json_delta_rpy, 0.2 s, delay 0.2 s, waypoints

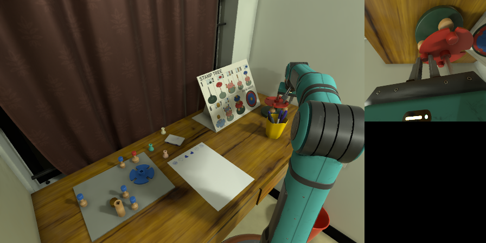R 252 -715 103, 7 -46 -89, 99 15 0, 17. Camera 119 359 617, 52 -64 -56, -79 -61 -4

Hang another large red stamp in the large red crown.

{"arm": {"position": {"x": 2.5, "y": -0.1, "z": -1.6}, "grip": 0.00}}
